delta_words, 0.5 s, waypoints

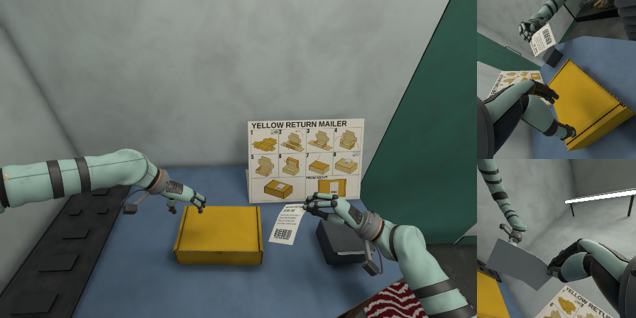R 169 427 344, -79 43 43, -37 -90 23, 0, tips 14 37 104, 18 43 105, 4 44 105. L -143 494 390, 0 99 14, -100 1 -8, 59, tips 13 -4 105, 17 -75 105, 3 -76 106. Base. Head 0 35. Camera 1450, 0 63 78, 100 0 0

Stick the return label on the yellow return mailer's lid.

R left 95 up 9 away 58 tipnear 3 ccw 16 tipleft 1t505532480i497476485m501490494 L right 0 tipaway 0 open 1t500500500i500500500m500500500 B500500501 E499501
